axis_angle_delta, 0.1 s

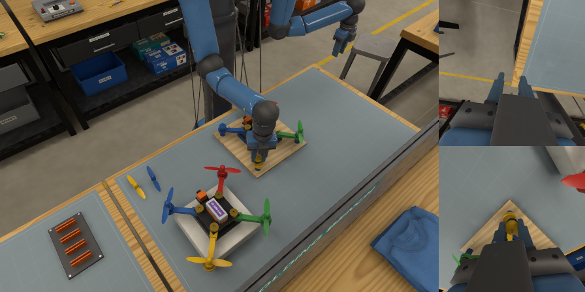R 522 -174 880, -1 0 -100, -41 -91 0, 26. L 191 480 910, 0 0 -100, 18 -98 0, 33. Base. Camera 1003 -582 1720, -55 29 -78, 47 89 0

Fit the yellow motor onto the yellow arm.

right position: 0.3 0.3 -0.3; rotation: 0.02 -1.00 0.09 0.3; gripper: 0.0
left position: 0.0 0.0 0.0
base: 0.0 0.0 0.0
